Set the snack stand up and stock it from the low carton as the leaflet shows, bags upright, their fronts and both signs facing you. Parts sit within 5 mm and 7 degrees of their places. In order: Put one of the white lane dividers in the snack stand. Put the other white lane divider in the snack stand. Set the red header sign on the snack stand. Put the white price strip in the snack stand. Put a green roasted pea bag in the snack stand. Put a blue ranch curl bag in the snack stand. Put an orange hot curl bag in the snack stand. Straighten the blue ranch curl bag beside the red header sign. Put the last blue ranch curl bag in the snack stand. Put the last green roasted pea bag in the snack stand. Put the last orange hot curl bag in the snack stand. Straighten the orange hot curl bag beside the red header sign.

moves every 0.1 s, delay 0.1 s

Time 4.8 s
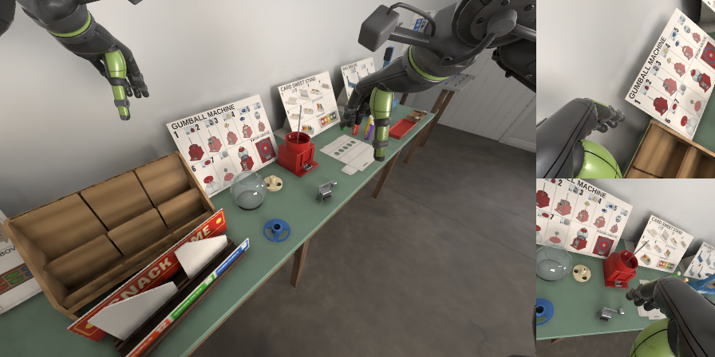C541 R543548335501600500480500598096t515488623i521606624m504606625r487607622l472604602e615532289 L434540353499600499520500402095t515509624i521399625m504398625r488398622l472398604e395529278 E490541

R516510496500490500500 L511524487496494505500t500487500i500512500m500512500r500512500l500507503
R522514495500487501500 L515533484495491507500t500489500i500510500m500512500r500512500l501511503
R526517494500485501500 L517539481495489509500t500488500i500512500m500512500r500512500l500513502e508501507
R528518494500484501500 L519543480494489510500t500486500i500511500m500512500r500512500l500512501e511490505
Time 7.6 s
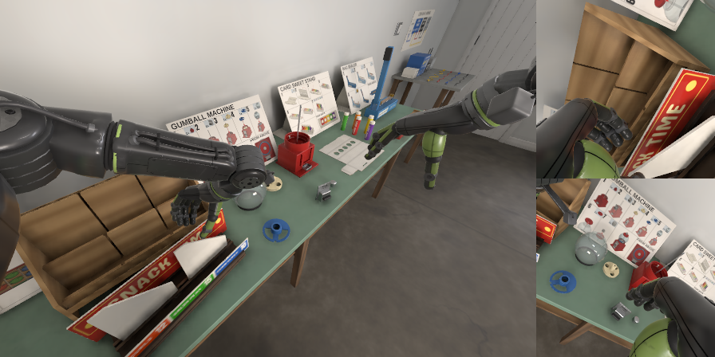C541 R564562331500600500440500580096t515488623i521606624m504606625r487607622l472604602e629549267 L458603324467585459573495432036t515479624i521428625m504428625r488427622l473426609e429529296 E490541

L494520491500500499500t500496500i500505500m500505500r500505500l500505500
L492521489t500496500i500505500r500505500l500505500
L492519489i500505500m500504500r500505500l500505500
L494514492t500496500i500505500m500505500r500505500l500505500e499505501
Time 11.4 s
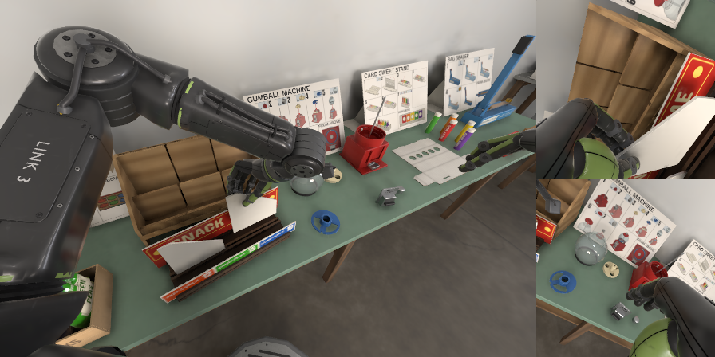C545 R594561306500600500469500595096t515488623i521606624m504606625r487607622l472604602e635547224 L486596330454585476537494407000t516462624i522447626m504448624r488451622l472451609e448523316 E509545

R499499499 L498465499500518497500e485467483
L496468502500519498500e481472483
L494471507499519498500e475482487
L490475513499518497500
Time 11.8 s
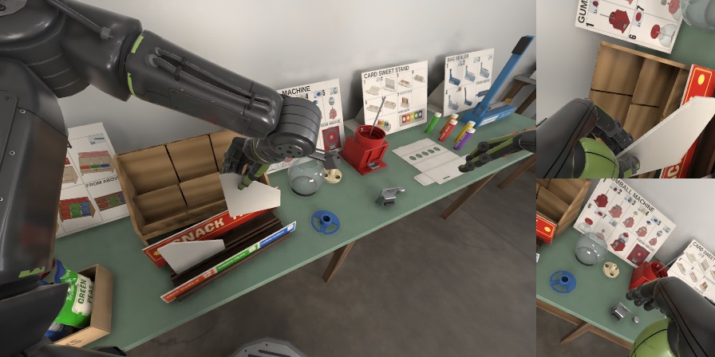C545 R595561306500600500469500595096t515488623i521606624m504606625r487607622l472604602e635547224 L485580332451587490506492401000t516462624i522447626m504448624r488451622l472451609e438509308 E509545

L487478518500518497500
L484482521500519498500
L483484524499519498500
L482485525499519498500e463514494
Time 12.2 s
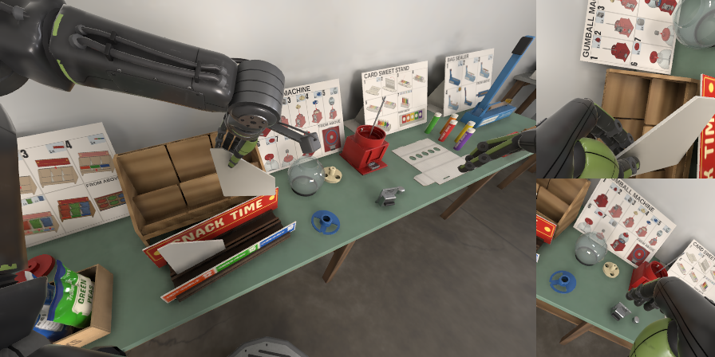C545 R595561306500600500469500595096t515488623i521606624m504606625r487607622l472604602e635547224 L480573342453588502478491403000t516462624i522447626m504448624r488451622l472451609e422510304 E509545

L482485526500519497500e464515492
L482485526500519497500
L482485526500519498500
L481486525500519498500
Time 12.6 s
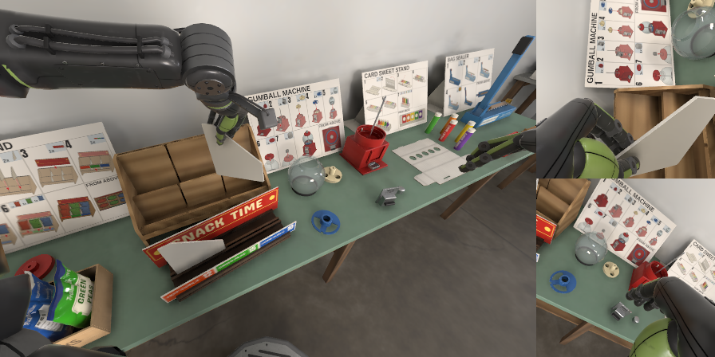C545 R595561306500600500469500595096t515488623i521606624m504606625r487607622l472604602e635547224 L473566354458590514452491413000t516462624i522447626m504448624r488451622l472451609e408516301 E509545

L481486526500519497500
L481485526500519497500
L481486526500519498500
L482488527500519498500
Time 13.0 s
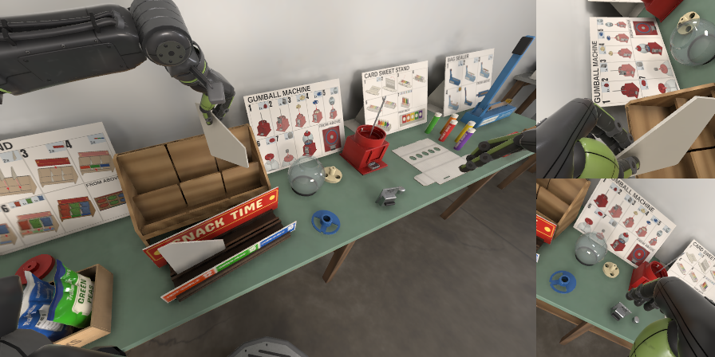C545 R595561306500600500469500595096t515488623i521606624m504606625r487607622l472604602e635547224 L466560366467591524429493430000t516462624i522447626m504448624r488451622l472451609e400522298 E509545

L482490527500519498500
L483492527500519498500
L484495527500518498500e502509506
L486498524500515498500
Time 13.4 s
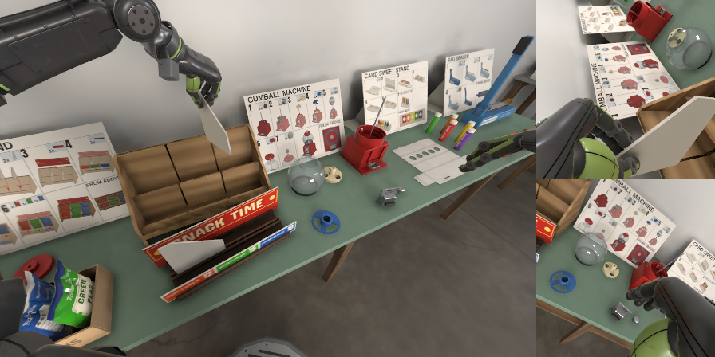C545 R595561306500600500469500595096t515488623i521606624m504606625r487607622l472604602e635547224 L459558378478593531412495452000t516462624i522447626m504448624r488451622l472451609e399527299 E509545

L489498519500512499500
L493499512500509499500
L496499507501506499500
hold
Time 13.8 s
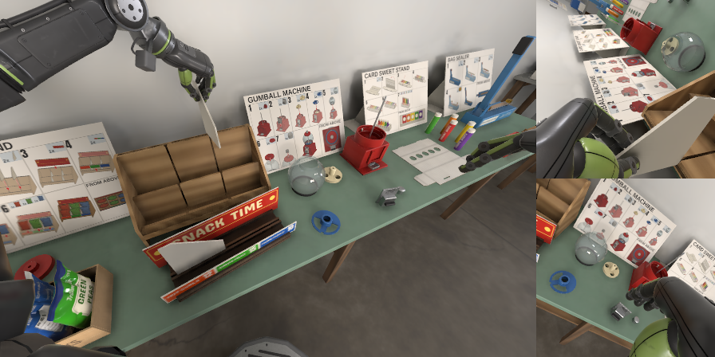C545 R595561306500600500469500595096t515488623i521606624m504606625r487607622l472604602e635547223 L456558385484593533407496464000t516462624i522447626m504448624r488451622l472451609e400529301 E509545

hold
L499499499
hold
L499499499500501500500
L499500499500502500500
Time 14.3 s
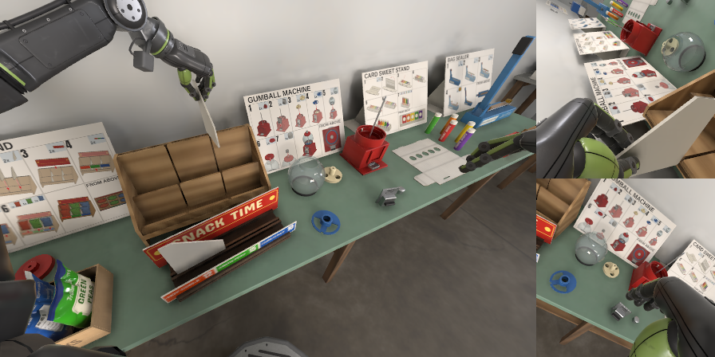C545 R595561306500600500469500595096t515488623i521606624m504606625r487607622l472604602e635547224 L456558385484593534406497465000t516462624i522447626m504448624r488452622l472451609e401530302 E509545

L500501499499502500500
L500502499499503500500i498512496m500503499
L501504499499504500500
L500507498500503500500
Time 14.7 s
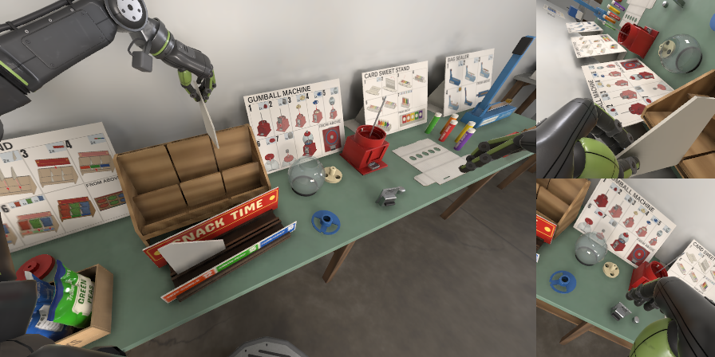C545 R595561306500600500469500595096t515488623i521606624m504606625r487607622l472604602e635547224 L456558385485593534405496468000t516462624i521447626m504449624r488452622l472451609e401530302 E509545

L500508497500502500500
L500509497
L500508497
L499508498
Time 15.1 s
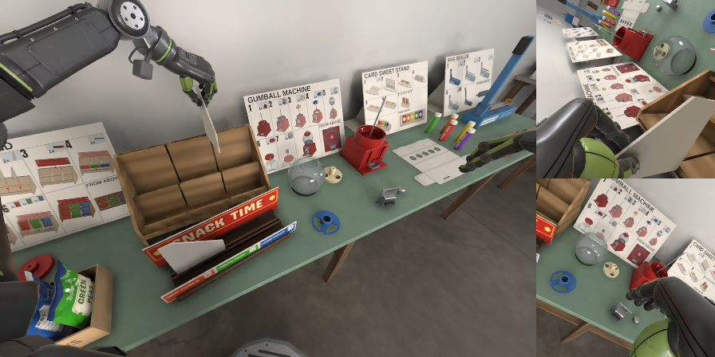C545 R595561306500600500469500595096t515488623i521606624m504606625r487607622l472604602e635547224 L457562385487593534404497472000t516462624i520447626m504449624r488453621l472451609e400533303 E509545

L498508499i500512495r500501500
L498508500
hold
hold
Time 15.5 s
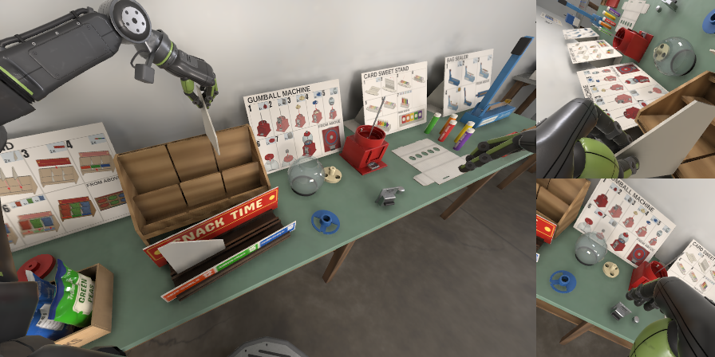C545 R595561306500600500469500595096t515488623i521606624m504606625r487607622l472604602e635547225 L457562385487593535404497472000t515462624i521447626m504449624r488452622l472451609e400533303 E509545

hold
L496505501
L496502501
L496498502
L497494502
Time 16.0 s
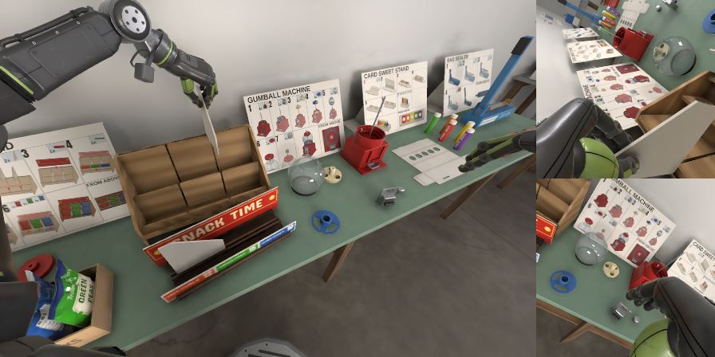C545 R595561306500600500469500595096t515488623i521606624m504606625r487607622l472604602e635547224 L457562385487593534404497472000t515462624i521447626m504449624r488452622l472451609e400533303 E509545

L498492501t501485494r500503498
L499491499
hold
hold
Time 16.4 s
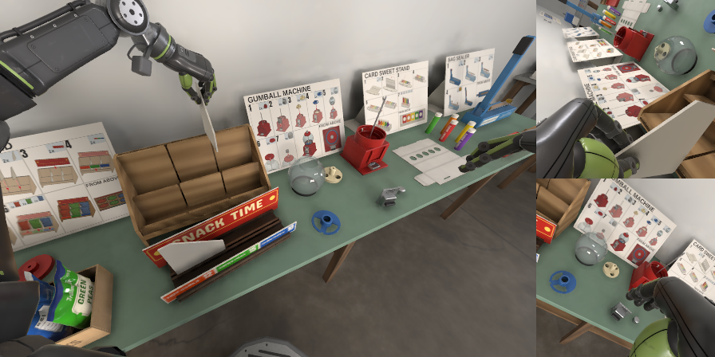C545 R595561306500600500469500595096t515488623i521606624m504606625r487607622l472604602e635547223 L456560385486593534404496472000t516462624i521447626m504449624r487452622l472451609e401532303 E509545

hold
hold
L499498499499500499500
L499498499498501497500e502498501
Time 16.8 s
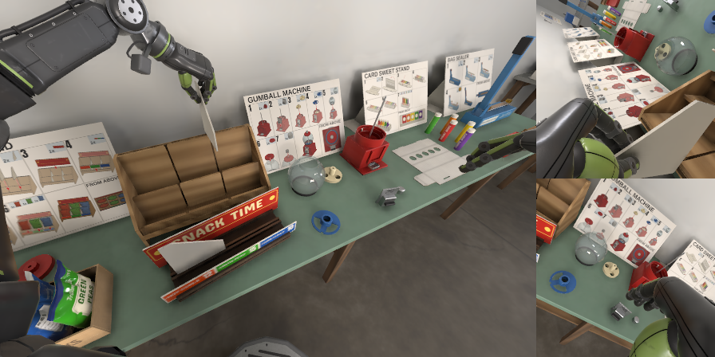C545 R595561306500600500469500595096t515488623i521606624m504606625r487607622l472604602e635547224 L456560385486593533404496472000t516462624i521447626m504449624r487452622l472451609e401532303 E509545

L499497500497502496500
L499497500495502495500
L499499500495502495500
L499501499496502496500
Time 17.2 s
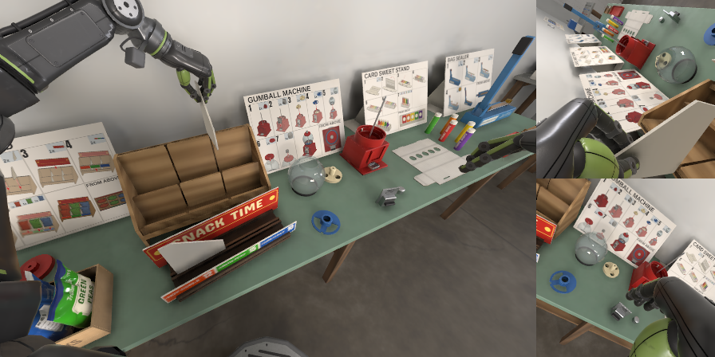C545 R595561306500600500469500595096t515488623i521606624m504606625r487607622l472604602e635547224 L457559386493596528403501474000t516462624i521447626m504449624r487452622l472451609e402532304 E509545

L499504498
L500507497499500499500
L500509497
L500508497
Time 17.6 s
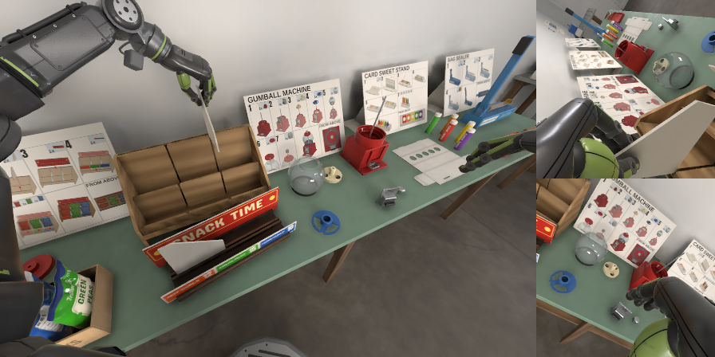C545 R595561306500600500469500595096t515488623i521606624m504606625r487607622l472604602e635547224 L457562385496597525403503475000t516462624i521447626m504449624r487452621l472451609e402534304 E509545

L500506498
L499504498
hold
hold
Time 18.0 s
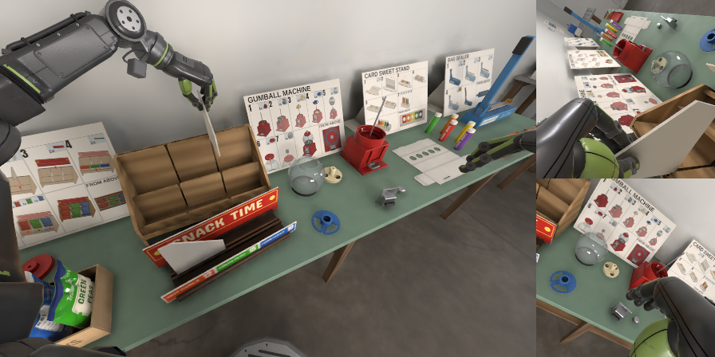C545 R595561306500600500469500595096t515488623i521606624m504606625r487607622l472604602e635547224 L457565385496597525403503475000t516462624i521447626m504449624r487452621l472451609e402535304 E509545

hold
hold
Lt500485495m501503498r501502499
L500498498
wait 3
L500504498
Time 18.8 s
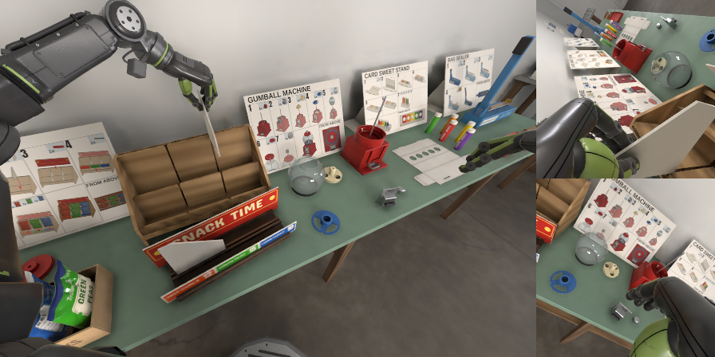C545 R595561306500600500469500595096t515488623i521606624m504606625r487607622l472604602e635547224 L457564384496597525403503475000t516462624i521447626m505449624r487452622l472451609e401535304 E509545

L500510497
L501519496
L501525495
L501530495e494510498
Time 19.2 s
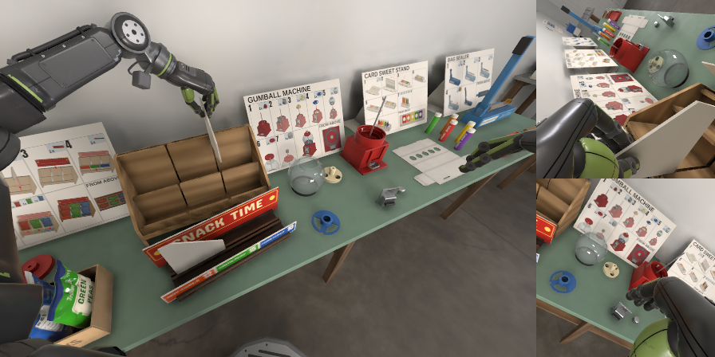C545 R595561306500600500469500595096t515488623i521606624m504606625r487607622l472604602e635547224 L458572383496597525403503475000t516462624i521447626m505449624r487452622l472451609e399539303 E509545

L501530494e495510499
L502527494500500500500e496510499
L502522495e497509499
L501515496e499506501
